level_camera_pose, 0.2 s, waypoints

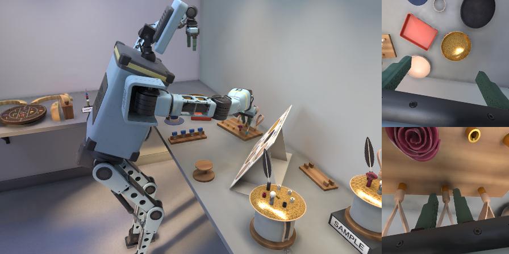R 337 725 1559, 20 92 33, -83 -2 56, 26. L 8 352 1889, 0 100 0, -29 0 96, 110. Base. Camera 774, 0 44 90, 100 -1 0
R584681640520592533417498556026 L502588722500600500471500596110 B500500500

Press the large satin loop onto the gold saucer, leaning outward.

R584682640
